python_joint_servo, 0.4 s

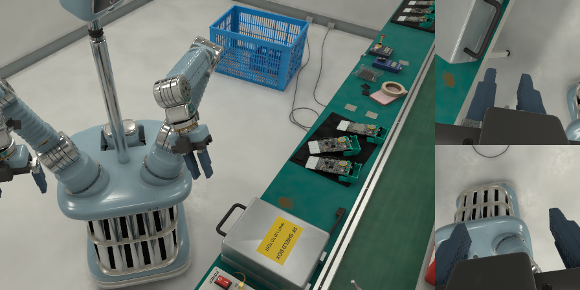R joints -22 9 2 71 -20 108 19, 424 -203 170, 0 0 -100, 0 -100 0, 94. L joints -24 -6 4 96 -42 81 -4, 441 239 152, 44 23 -87, -41 -81 -42, 28. Torso joints 251. Camera 1104 127 894, -70 16 -69, 21 98 1
right.servo_j([-0.376, 0.158, 0.036, 1.231, -0.341, 1.880, 0.328])
right.gripper.move(0.094)
left.servo_j([-0.423, -0.097, 0.069, 1.684, -0.725, 1.412, -0.065])
left.gripper.move(0.028)
torso.move(0.251)

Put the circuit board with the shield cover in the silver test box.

left.servo_j([-0.419, -0.226, 0.041, 1.930, -0.879, 1.124, -0.184])
